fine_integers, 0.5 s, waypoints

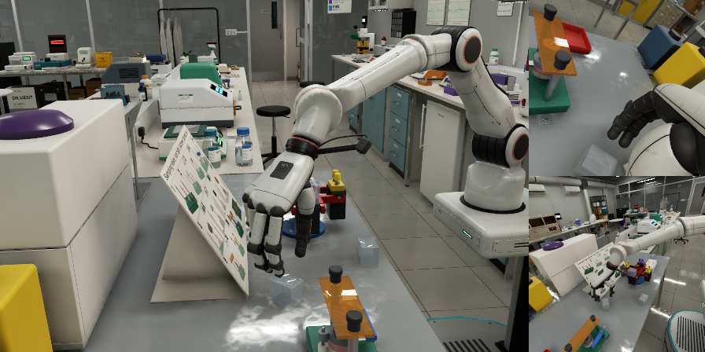R 715 394 945, -2 0 -100, 74 67 -2, 58, tips 21 27 177, 34 106 178, 9 106 178, -14 57 94, -31 55 85. Base. Camera 839 1198 1374, -10 -94 -31, -99 11 -2
71539,39420,94490,-12608,-28575,151,5829,2115,2650,17652,3402,10628,17834,925,10592,17810,-1387,5726,9394,-3059,5514,8493,0,0,0

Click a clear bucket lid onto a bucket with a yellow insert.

71652,39622,93627,-12770,-28594,-68,5822,2148,2721,17656,3402,10642,17837,923,10538,17801,-1390,5737,9407,-3033,5513,8506,0,-3,1
